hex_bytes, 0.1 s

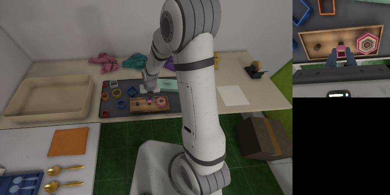R 20 680 446, 0 100 -1, 100 0 8, 23. Camera 1559, 0 83 56, 100 0 0

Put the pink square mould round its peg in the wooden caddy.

8027FF81C8027EB80CE20
